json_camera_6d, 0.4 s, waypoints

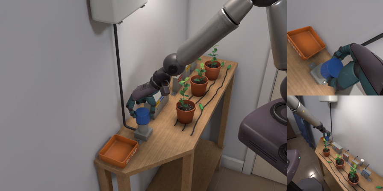R -4 69 1158, 4 80 60, -100 -2 9, 45, tips 14 17 124, 24 76 125, 6 77 125, -9 41 57, -22 41 51. Camera 851, -4 -81 -59
{"arm": {"position": [-0.004, 0.069, 1.158], "rotation": [-0.087, 0.598, -0.797, -0.996, -0.023, 0.091], "gripper": 0.045, "thumb": [0.014, 0.017, 0.124], "index": [0.024, 0.076, 0.125], "middle": [0.006, 0.077, 0.125], "ring": [-0.009, 0.041, 0.057], "little": [-0.022, 0.041, 0.051]}}

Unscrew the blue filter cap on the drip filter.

{"arm": {"position": [-0.004, 0.069, 1.159], "rotation": [0.464, 0.506, -0.727, -0.885, 0.305, -0.352], "gripper": 0.029, "thumb": [0.017, 0.047, 0.117], "index": [0.022, 0.060, 0.122], "middle": [0.006, 0.063, 0.122], "ring": [-0.010, 0.042, 0.056], "little": [-0.021, 0.042, 0.051]}}
